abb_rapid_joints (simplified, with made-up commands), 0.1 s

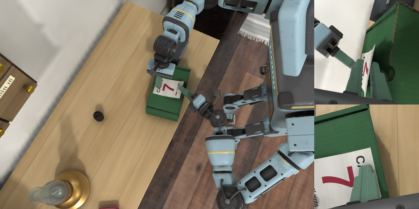R joints 104 22 -87 85 -90 65 -17, 552 -5 110, 9 41 -91, 98 -21 1, 0. L joints 73 44 -88 131 -20 -44 -4, 445 17 120, 71 -67 -21, -24 5 -97, 13. Torso joints 450. Base. Camera 535 393 1104, 2 -29 -96, -100 -6 0
T_ROB_R: MoveAbsJ [103.8,22.0,-87.4,84.9,-90.3,65.3,-16.9], v10, fine, tool0;
T_ROB_R: g_MoveTo 0.0;
T_ROB_L: MoveAbsJ [72.6,43.8,-87.6,130.6,-20.2,-44.4,-4.4], v10, fine, tool0;
T_ROB_L: g_MoveTo 13.2;
Set_torso [450.5];
Set_base [0.0,0.0,0.0];

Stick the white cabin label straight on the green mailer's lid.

T_ROB_R: MoveAbsJ [103.7,21.9,-87.6,84.7,-90.5,65.2,-16.9], v30, fine, tool0;
T_ROB_L: MoveAbsJ [70.3,45.5,-88.0,135.1,-22.1,-47.1,-5.2], v200, fine, tool0;
Set_base [0.3,0.1,0.0];
